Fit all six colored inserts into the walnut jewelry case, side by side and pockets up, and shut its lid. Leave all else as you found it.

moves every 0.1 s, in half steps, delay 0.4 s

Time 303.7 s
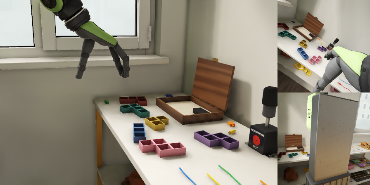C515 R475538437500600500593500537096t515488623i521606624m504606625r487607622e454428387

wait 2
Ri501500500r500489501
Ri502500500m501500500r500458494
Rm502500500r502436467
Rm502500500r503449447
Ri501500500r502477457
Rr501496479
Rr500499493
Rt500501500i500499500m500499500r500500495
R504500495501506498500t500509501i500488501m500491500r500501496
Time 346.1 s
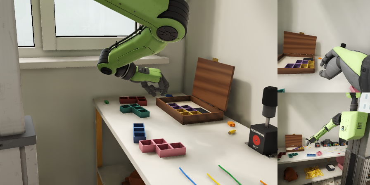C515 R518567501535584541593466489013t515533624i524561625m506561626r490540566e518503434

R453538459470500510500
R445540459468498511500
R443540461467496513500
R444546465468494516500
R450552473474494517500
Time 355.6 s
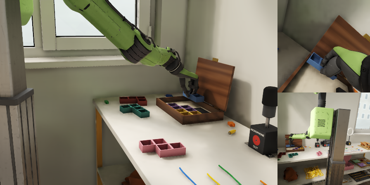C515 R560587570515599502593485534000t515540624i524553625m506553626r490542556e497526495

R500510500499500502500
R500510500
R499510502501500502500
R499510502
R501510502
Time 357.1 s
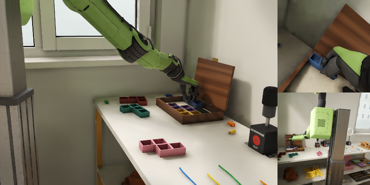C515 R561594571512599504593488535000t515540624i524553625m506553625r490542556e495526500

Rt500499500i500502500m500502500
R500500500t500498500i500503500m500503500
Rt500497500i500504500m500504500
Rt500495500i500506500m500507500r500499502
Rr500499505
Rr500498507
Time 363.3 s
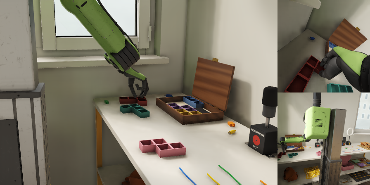C515 R501590577506600499599495514013t515533624i524561625m506561626r490540566e487534501

hold
R500500500
Rt500504500i500496500m500495499
Rt500505500i500495500m500494499
Rt500505500i500495500m500494500
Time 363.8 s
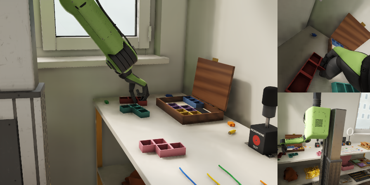C515 R501597577502600499599498514013t515533624i524561625m506561626r490540566e485536501

Rt500505500i500494500m500495500
Rt500505500i500494500m500495500
Rt500505500m500496500
Rt501504498i499498499m500498499
Rt501510496i498496498m500497497r500500498
Rt502515494i498494497m499494496r500500497
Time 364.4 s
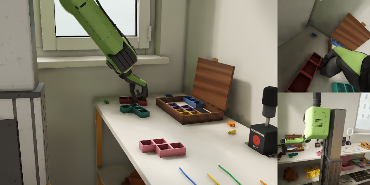C515 R501597577502600499599498514001t515538625i524554626m506554626r490540566e485536501

hold
Ri498493497m499493497r500500497
Rm500493497r500500497
hold
Rr500500497
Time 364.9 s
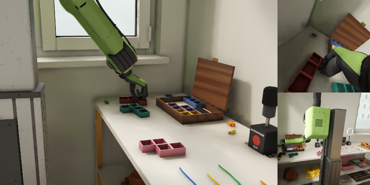C515 R501597577502600499599498514000t515540624i524553626m506553625r490540564e485536501

hold
R500496500
R498478499501500498500r500501498
R496456499500500494500
R484434491500498492500
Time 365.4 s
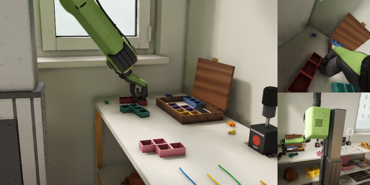C515 R501597577502600499599498514000t515540624i524553625m506553625r490540559e485536501

R471422492500496492500t501514495r500501499
R473432521501490496500
R481452557502484501500
R494466571501486502500r500501499
R503474561500490500500
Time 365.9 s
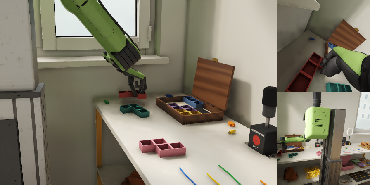C515 R498584576508600500599492515000t515540624i524553625m506553625r490542557e489533500

R503486534500494500500
R502494509
hold
hold
B500500499
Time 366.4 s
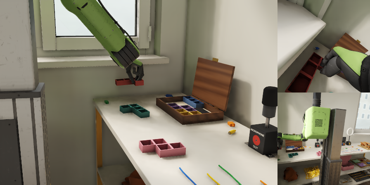C515 R497575590507600501596493526000t515540624i523553625m506553625r490543556e487532510

B496500490
B491500474
B484501456
R502498494502500501500 B480501442
R502500494 B477501435
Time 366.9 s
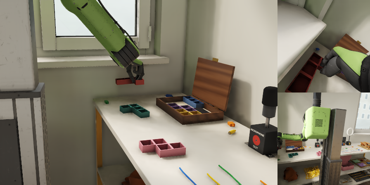C515 R498575589507600501597493525000t515540624i523553625m506553625r490543556e487532508

B476502433
B477501436
B481501447
B487501463
B494500481
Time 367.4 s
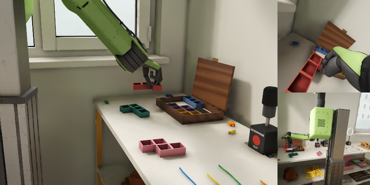C515 R522575554508600500600492505000t515540624i523553625m506553625r490543556e495532478

R498500506
R498500508
R499498504
hold
hold
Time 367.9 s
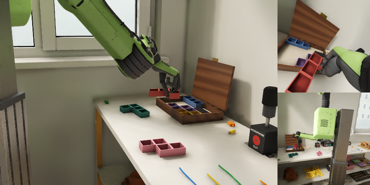C515 R532575533507600500599493493000t515540624i523553625m506553625r490543556e497532460

hold
hold
R510512524499494502500
R523522548500486506500
R533526574500476506500
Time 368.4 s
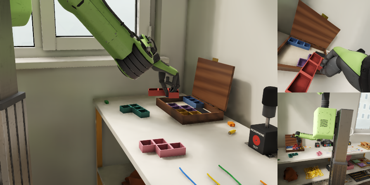C515 R532575534507600500600493493000t515540624i523553625m506553625r490543556e497532461

R538524590500470506500
R545516596501466502500
R549506595502466501500
R549506581502470499500
R547512561503476497500
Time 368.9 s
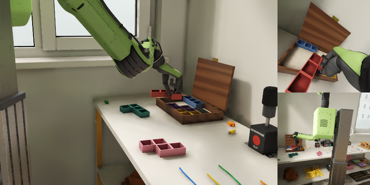C515 R538580548503600500600497509000t515540624i523553625m506553625r490543556e494533473

R532520534503484497500
R517524513502492499500
R506516502
R501506498
R500500500
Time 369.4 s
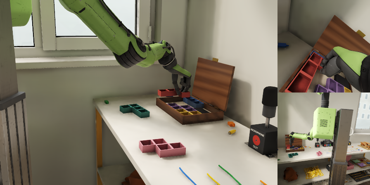C515 R550584567503600501595497532000t515540624i523553625m506553625r490543556e493529491

hold
hold
hold
R498500499
R498502499502502501500
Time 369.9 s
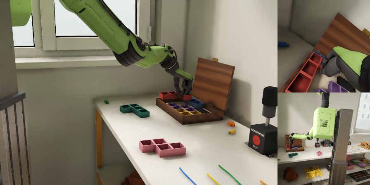C515 R551586567503600502594497533000t515540624i523553625m506553625r490543556e492528492

R498504499
R500508500
R500512500
R499512502499500502500i499494498
R499510502
R499510502502500501500
R500510500
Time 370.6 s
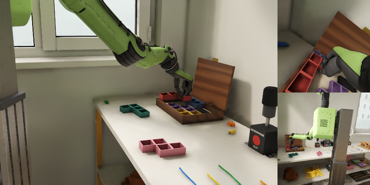C515 R551588567502600503594497533000t515540624i523553625m506553625r490543556e492529492

R500510500
R499510502499500502500
R501512502
R501510502
R501510502502500501500
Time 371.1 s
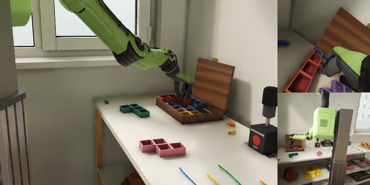C515 R551591567501600503594498533000t515540624i524553626m506553625r490543556e491528493

R499508502
R499506502
R500504500
R500502500500500500500
hold
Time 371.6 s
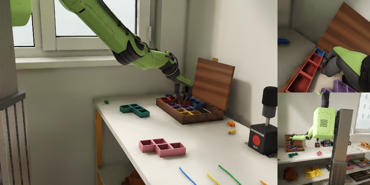C515 R551594568500600504594499533000t515540624i524553626m506553625r490543556e491528495

hold
Rt501509497i499497499m500496498
Rt500501500i500499500m500499500
Rt500499500i500501500m500501500
Rt500498500i500502500m500503500
Rt500497500i500504500m500504500
Rt500494500i500507500m500506500r500499502
Rm500505500r500499505
Rt500497500r500497506
Rr500498506
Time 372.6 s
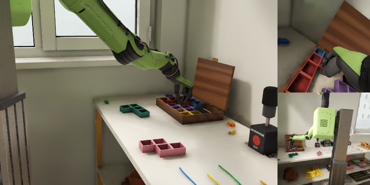C515 R551595568500600504594499533003t515537625i524555626m507556625r490543556e491528496

Rr500499505
R499494502r500500504
R499476502499500498500
R500462500500496494500m500501500
R502460499503490488500
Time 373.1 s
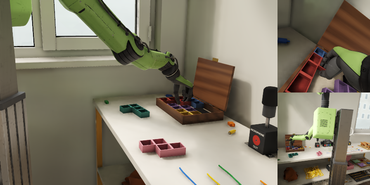C515 R551595568500600504594499533013t515532625i524561626m506560625r490540563e491528496

R504468499506484485500
R502482501511478484500
R499492502511476482500
R496496501513474483500
R489496501513472483500
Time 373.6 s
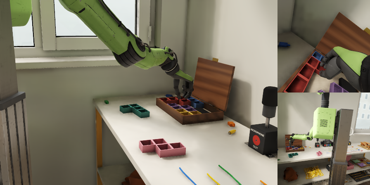C515 R552587568507600506592491539014t515532625i524561626m507561625r490540566e493529489

R484496497511472484500
R480494498510472486500
R475494499512472487500
R473494499512474489500
R474494497509478490500
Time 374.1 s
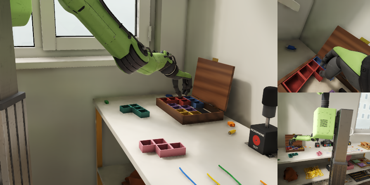C515 R551585568519596520577472558014t515532625i524561626m507561625r490540566e494533477

R480494498506484493500
hold
R496500499
hold
hold
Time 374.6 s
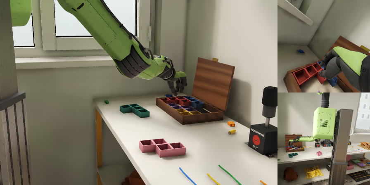C515 R545583568523592533559460570014t515532625i524561626m507561625r490540566e495533467

B498500498
B490500490
B477500477
B463501462
R501494490 B451502450
R501496490 B443503443
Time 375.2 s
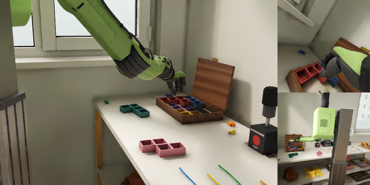C515 R545583567523592533559460570014t515532625i524561626m507561625r490540566e495533464

B439504440
B438504439
B440504442
B445503448
B453502456
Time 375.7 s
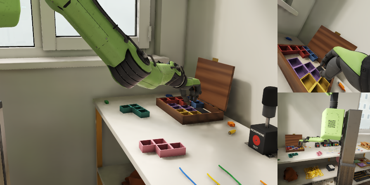C515 R557583518528592529570460560014t515532625i524561626m507561625r490540566e491533421

R501500504500500500500 B465502467
B478501479
R502502507
R501504511
hold
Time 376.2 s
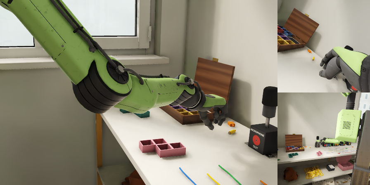C515 R561583457533591524580459545014t515532625i524561626m507561625r490540566e479533377

hold
R499496496
hold
hold
hold
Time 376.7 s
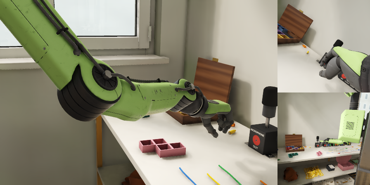C515 R561583451533592523581460543014t515532625i524561626m507561625r490540566e478533375

hold
hold
R480504505496504505500
R457508511492510512500
R435506515488514519500
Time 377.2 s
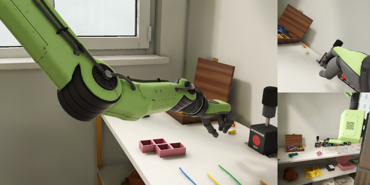C515 R561583451534591523581460543014t515532625i524561626m507561625r490540566e478533374

R421502515488516521500
R412498510485516523500
R408496502485516525500
R409504499485514525500
R418516497487512523500
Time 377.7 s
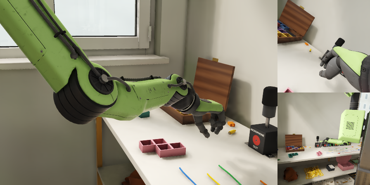C515 R551584452525596515588471539014t515532625i524561626m507561625r490540566e474537376

R444528498491508518500
R473536499495502511500
R492528500
R498512501
hold
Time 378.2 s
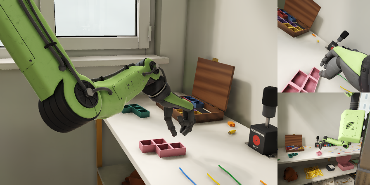C515 R528585452505600501596495529014t515532625i524561626m507561625r490540566e466542378

hold
hold
hold
R502518501501502502500
R501534502
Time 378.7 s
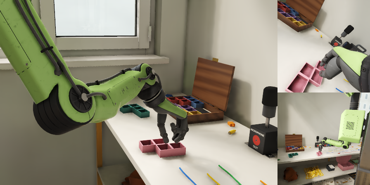C515 R525590452502600499596498529014t515532625i524561626m507561625r490540566e465543379

R499534502501500502500
R500524500501500502500
hold
R500504500
hold
Rt500506500i500493500m500495500
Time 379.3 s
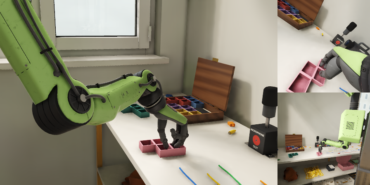C515 R526596452500600500596500529014t515532625i524561626m507561625r490540566e464544381

hold
Rt500506500i499493499m500495500
Rt500506500i499495499m500495500
Rt500501499i499498499m500495500
Rt501505498i499497499m500499499
Rt501510496i499495498m499497497r500500499
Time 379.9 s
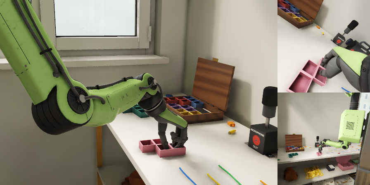C515 R526597452499600500596500528005t515537625i524556626m507557625r490540566e464544381

Rt502517495i499493498m499496497r500500497
Rt502517494i499492497m499494497
R500490500i498492497r500500497
R500474500499500498500t502515495m500493497r500500497
R506458502499502496500
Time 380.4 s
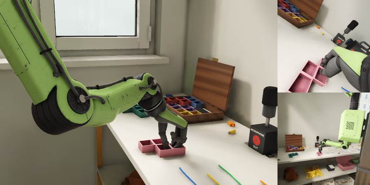C515 R526597452499600500596500528003t515537624i524555626m506555625r490540565e464544381

R517446505499506496500r500500497
R538448511499514498500
R561464518499522502500r500501497
R570478518501524504500
R560482515501520502500
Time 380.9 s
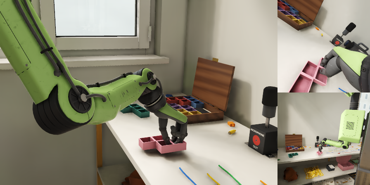C515 R527591452501600500596499527002t514538625i524554626m507555625r490540561e466542380

R540486507502514501500r500501499
hold
hold
R501498498r500501499
hold
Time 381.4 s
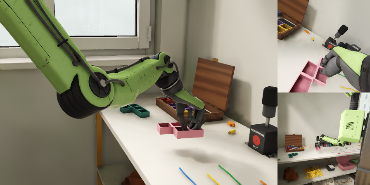C515 R541583456500600500600500510002t515538625i524554626m507555625r490541557e474537392

hold
B501500501
B507500504
B518500510
B531500514
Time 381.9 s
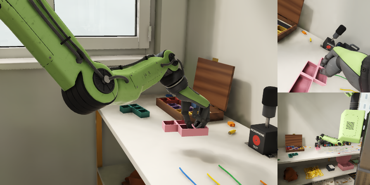C515 R543582456500600501600500508002t515538625i524554626m507555625r490543556e475537392

B543500516
B553500521
R499502504 B559501527
B563501531
B564501532
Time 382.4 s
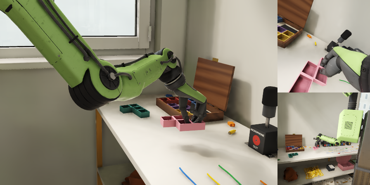C515 R543582472500600501599500513002t514538625i524554626m507555625r490543556e480537409

R499498502 B562500531
R499498502500500500500 B557500530
R499498498 B549500528
B540500524
B528499517
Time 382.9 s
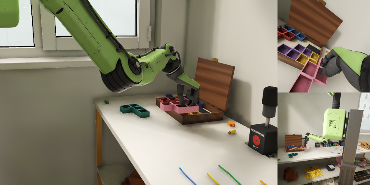C515 R547582522500600501597500525002t515538625i524554626m507555625r490543556e492537451

R499496496 B515499509
hold
hold
hold
hold
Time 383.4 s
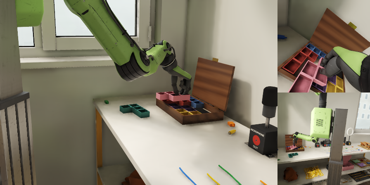C515 R546583555500600500595500533002t515538625i524554626m507555625r490543556e496537476

hold
hold
hold
hold
R515502504502504501500 B500500500
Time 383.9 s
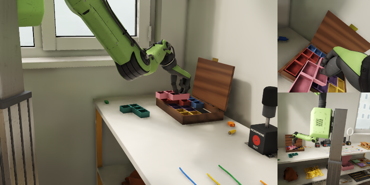C515 R545582555500600501594500533002t515538625i524554626m507555625r490543556e496537476

R533504509502508501500
R541508510502508501500
R535510508504508501500
R522514504
R510516501
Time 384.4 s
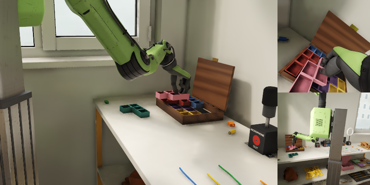C515 R547582555500600501595500531002t515538625i524554626m507555625r490543556e497536478

R502512501499500502500
hold
hold
hold
R500500500
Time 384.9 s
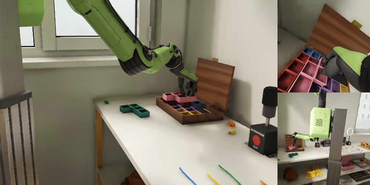C515 R554586557499600503596500527002t514538625i524554626m507555625r490543556e497534482

R500504500502500501500
R498506501
R498508501
R500510500
R500512500
R500512500502500501500
